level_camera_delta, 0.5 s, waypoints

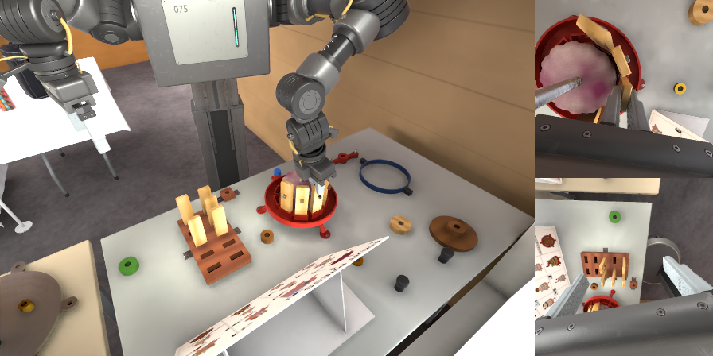R -363 289 478, 0 100 0, -73 0 69, 110. L 120 519 554, 21 97 13, 53 0 -85, 11. Base. Camera 669, -2 65 76, 100 3 0

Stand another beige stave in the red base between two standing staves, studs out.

R500500500 L500500499500500500514 B500500500
